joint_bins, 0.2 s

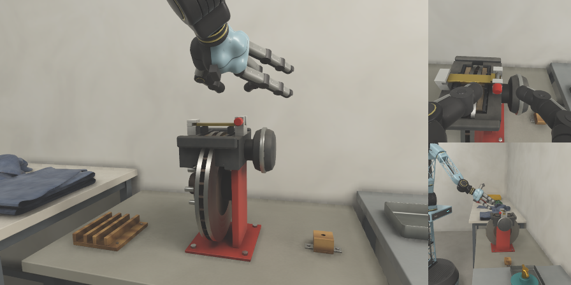R joints 38 12 23 128 -70 -31 133, 738 -46 444, 81 32 -49, 37 -93 0, 46, tips 0 -36 176, 30 124 157, 0 33 178, -30 124 157. Torso joints 475. Base. Camera 168 -444 414, 77 62 -15, 63 -78 -2

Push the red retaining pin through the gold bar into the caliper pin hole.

done
